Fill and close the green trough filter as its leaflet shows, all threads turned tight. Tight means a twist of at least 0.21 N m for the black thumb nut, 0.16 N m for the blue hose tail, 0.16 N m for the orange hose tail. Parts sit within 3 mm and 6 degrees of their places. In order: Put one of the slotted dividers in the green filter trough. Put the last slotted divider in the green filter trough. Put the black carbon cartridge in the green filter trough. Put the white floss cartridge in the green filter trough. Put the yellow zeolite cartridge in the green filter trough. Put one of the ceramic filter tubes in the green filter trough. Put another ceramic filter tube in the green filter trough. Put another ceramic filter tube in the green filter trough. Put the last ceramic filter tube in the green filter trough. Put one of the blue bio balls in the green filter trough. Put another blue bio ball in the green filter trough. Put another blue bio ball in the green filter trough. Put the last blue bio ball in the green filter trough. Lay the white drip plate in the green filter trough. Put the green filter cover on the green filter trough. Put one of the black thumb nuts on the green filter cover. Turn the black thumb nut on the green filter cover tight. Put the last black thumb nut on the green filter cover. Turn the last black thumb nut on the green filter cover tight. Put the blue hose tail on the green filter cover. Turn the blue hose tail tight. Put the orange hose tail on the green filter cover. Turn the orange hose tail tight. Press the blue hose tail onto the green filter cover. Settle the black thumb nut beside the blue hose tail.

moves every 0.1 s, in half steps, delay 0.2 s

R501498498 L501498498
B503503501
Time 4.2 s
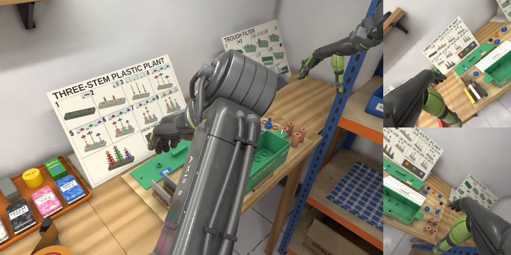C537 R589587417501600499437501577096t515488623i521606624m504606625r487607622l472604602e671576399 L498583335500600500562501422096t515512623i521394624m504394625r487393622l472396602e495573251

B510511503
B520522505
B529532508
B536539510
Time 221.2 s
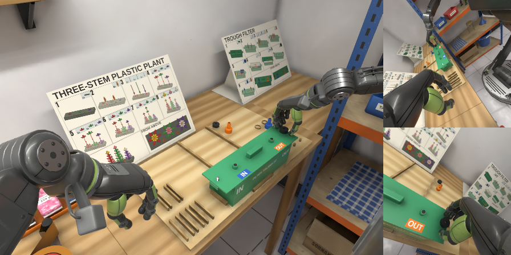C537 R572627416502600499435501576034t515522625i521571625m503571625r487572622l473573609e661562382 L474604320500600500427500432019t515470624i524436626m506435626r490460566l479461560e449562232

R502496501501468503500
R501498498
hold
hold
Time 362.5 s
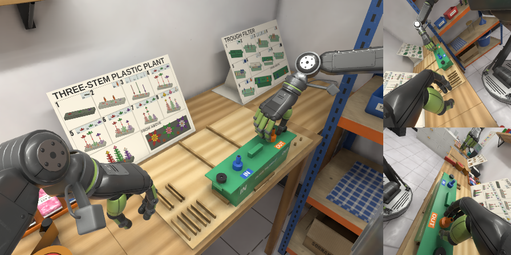C537 R561626407501600500422501437034t515522624i521571625m504571625r487572622l472573609e645559394 L474604320500600500427500432019t515470624i524436626m506435626r490460566l479461560e449562232

R500498500500382500500
R501498498501382498500e399498523
R501498498501382498500
R500500500501382498500e418492508
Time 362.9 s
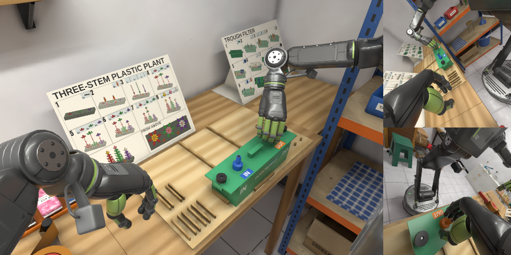C537 R561626408500600499497499400034t515522624i521571625m504571625r487572622l472573609e625559402 L474604320500600500427500432019t515470624i524436626m506435626r490460566l479461560e449562232

R500504500501382498500
R500502500503380499500e443486501
R500504500503384499500
R502500501503422499500
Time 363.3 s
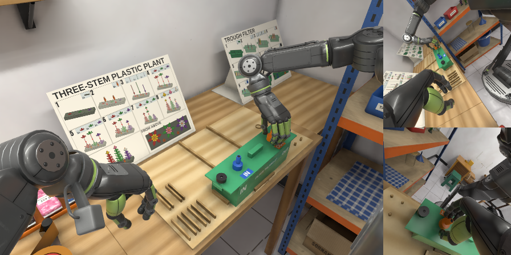C537 R561626408500600499575499433034t515522624i521571625m504571625r487572622l472573609e609557404 L474604320500600500427500432019t515470624i524436626m506435626r490460566l479461560e449562231

R503498499501468498500
hold
hold
R500500500502500501500
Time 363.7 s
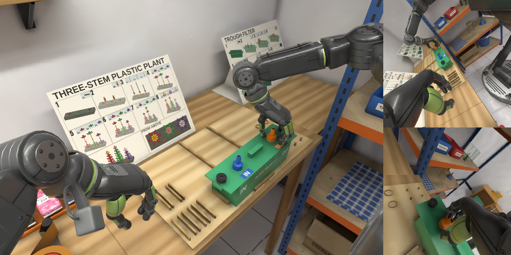C537 R561627408501600499597499474034t515522624i521571625m504571625r487572622l472573609e604555403 L474604320500600500427500432019t515470624i524436626m506435626r490460566l479461560e449562231

R501498498
Rt500507500i500491500m500491500r500494500l500490500
Ri500490500m500489500l500489500
R501498498500502500500i500495500m500495500r500494499l501495500
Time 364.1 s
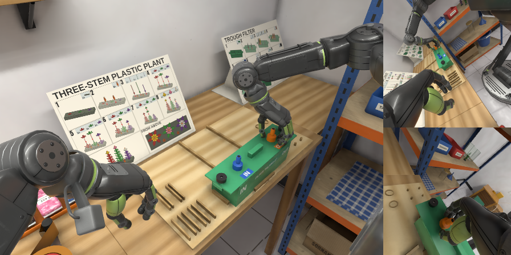C537 R561627408501600500597499474034t515522624i521571625m504571625r487572622l472573609e604555404 L474604320500600500427500432019t515470624i524436626m506435626r490460566l479461560e449562231

Rt500502500r500492499l501495500
R500500500500502500500t501507498i500497499m500500499r500493500
R501500498500502500500t501513497i500493498m500497499
R503498499500520500500t502515495i499491497m500495498
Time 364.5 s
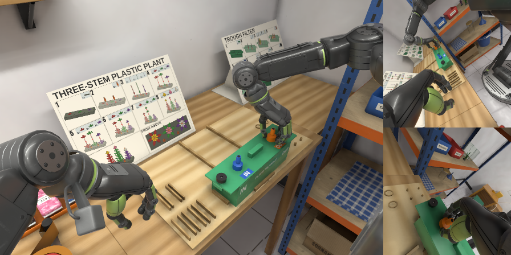C537 R560627408501600500596499473023t515527625i521565626m504565626r487562621l473563609e604555404 L474604320500600500427500432019t515470624i524436626m506435626r490460566l479461560e449562231

R503498499500564500500t501514496e509508500
R504498497502600501500t501514496i499491497m501494498r500498500l500499500
R504498497502614501500t501515496i500490497e541510499
R504498497499616502500t502516495
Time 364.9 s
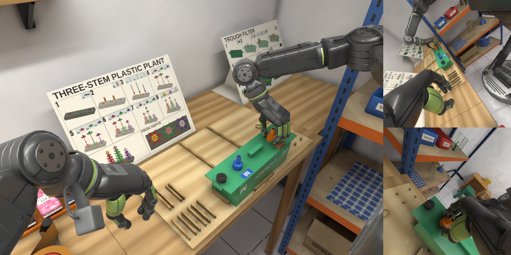C537 R560627408501600500583499444020t515529624i521564625m503564625r487559622l473561609e605556404 L474604320500600500427500432019t515470624i524436626m506435626r490460566l479461560e449562231

R504498497499616502500e567506493
R504498497502616501500
R504498497502618501500
R502498496502618501500e598500474 Le499500502
